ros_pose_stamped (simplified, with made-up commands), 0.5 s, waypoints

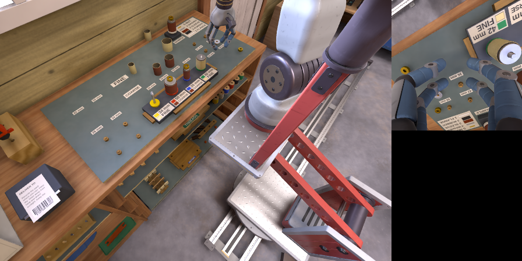R 623 -147 943, 0 1 -100, 45 90 0, 31, tips 19 -24 146, 18 24 147, -18 23 146, -18 -23 146. Base. Camera 228 465 1444, 32 -38 -87, -75 -66 1
pose: {position: {x: 0.6231, y: -0.1472, z: 0.9427}, orientation: {x: -0.229, y: -0.973, z: -0.002, w: 0.001}}
gripper: {position: 0.0312}
thumb: {thumb_x: 0.0185, thumb_y: -0.0237, thumb_z: 0.1461}
index: {index_x: 0.0184, index_y: 0.0235, index_z: 0.1466}
middle: {middle_x: -0.0184, middle_y: 0.0232, middle_z: 0.1464}
ring: {ring_x: -0.0184, ring_y: -0.0227, ring_z: 0.1465}
base: {forward: 0.0000, left: 0.0000, turn_left: 0.000}

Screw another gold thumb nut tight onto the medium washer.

pose: {position: {x: 0.6088, y: -0.2629, z: 0.9140}, orientation: {x: 0.147, y: -0.989, z: 0.000, w: 0.001}}
gripper: {position: 0.0309}
thumb: {thumb_x: 0.0184, thumb_y: -0.0244, thumb_z: 0.1461}
index: {index_x: 0.0184, index_y: 0.0232, index_z: 0.1465}
middle: {middle_x: -0.0184, middle_y: 0.0235, middle_z: 0.1465}
ring: {ring_x: -0.0184, ring_y: -0.0226, ring_z: 0.1464}
base: {forward: 0.0000, left: 0.0000, turn_left: -0.001}
